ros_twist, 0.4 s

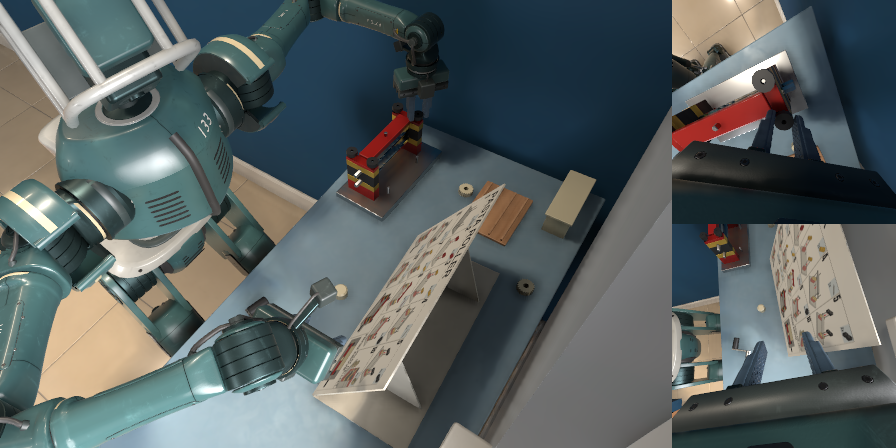R 458 -90 279, -7 57 -82, 100 5 -5, 50. L 270 521 143, 0 0 -100, 65 76 0, 25. Base. Camera 695 -306 950, -39 46 -80, 81 58 -7

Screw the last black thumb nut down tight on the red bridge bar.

right_twist: {linear: {x: 0.000, y: 0.000, z: 0.000}, angular: {x: 0.00, y: 0.00, z: 0.00}}
right_gripper: {position: 0.050}
left_twist: {linear: {x: 0.000, y: 0.000, z: 0.000}, angular: {x: 0.00, y: 0.00, z: -2.23}}
left_gripper: {position: 0.013}
cmd_vel: {linear: {x: 0.000, y: 0.000}, angular: {z: 0.000}}
